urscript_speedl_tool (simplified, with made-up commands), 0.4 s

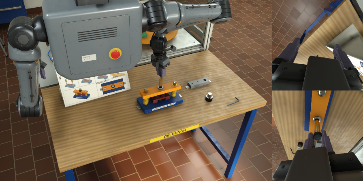R 137 924 1249, 12 99 10, -67 0 74, 23. L -553 948 1210, 0 100 0, 56 0 83, 94. Base. Camera 1144, 0 64 77, 100 0 0

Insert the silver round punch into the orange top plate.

right: speedl(in_tool([0.004, 0.001, 0.049, 0.00, 0.00, 0.00]), a=5)
right: rq_move(255)
left: speedl(in_tool([0.000, 0.000, 0.000, 0.00, 0.00, 0.00]), a=5)
left: rq_move(0)
set_base([0.000, 0.000, 0.000])
